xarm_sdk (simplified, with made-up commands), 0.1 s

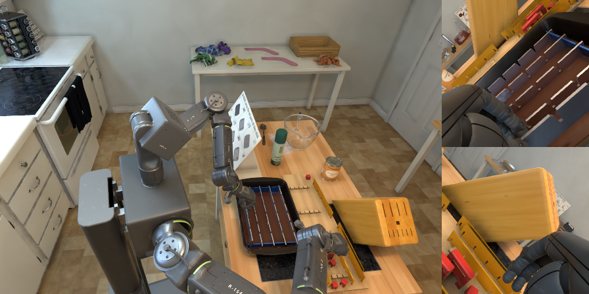R 561 -254 1063, 17 1 -99, 99 3 17, 13, tips 12 27 104, 20 52 105, 5 52 105, -8 33 55, -18 33 50. L 392 41 986, -1 -1 -100, -97 25 1, 0, tips 12 -36 104, 20 -44 105, 5 -44 105, -8 -35 47, -18 -35 43. Base. Camera 41 -575 1894, 27 72 -64, 94 -33 3
right.set_servo_cartesian([560.9, -254.4, 1062.9, 170.4, -0.1, 91.8])
right.set_gripper_position(133)
right.move_thumb(12.2, 26.7, 104.3)
right.move_index(19.8, 51.8, 105.0)
right.move_middle(5.3, 51.9, 105.5)
right.move_ring(-7.9, 33.4, 55.0)
right.move_little(-18.3, 32.8, 49.6)
left.set_servo_cartesian([391.8, 41.2, 985.8, 179.5, -0.5, -104.5])
left.set_gripper_position(0)
left.move_thumb(12.5, -35.6, 103.7)
left.move_index(20.4, -44.3, 105.3)
left.move_middle(5.3, -44.4, 104.9)
left.move_ring(-8.2, -35.3, 47.2)
left.move_little(-18.5, -35.3, 42.7)
base.move(0.0, 0.0, 0.0)

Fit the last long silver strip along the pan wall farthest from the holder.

right.set_servo_cartesian([560.6, -254.5, 1063.0, 170.4, -0.2, 91.8])
right.move_thumb(12.3, 26.2, 103.7)
right.move_index(20.3, 52.2, 105.3)
right.move_middle(5.3, 51.8, 105.5)
right.move_ring(-7.9, 33.4, 55.1)
right.move_little(-18.1, 32.9, 48.9)
left.set_servo_cartesian([391.8, 40.9, 967.2, 179.8, -0.5, -104.5])
left.move_thumb(19.2, -72.4, 78.1)
left.move_index(14.6, -24.1, 93.7)
left.move_middle(3.2, -24.6, 91.7)
left.move_ring(-8.3, -35.4, 47.1)
left.move_little(-18.2, -35.3, 42.5)
base.move(0.1, -0.1, 0.0)
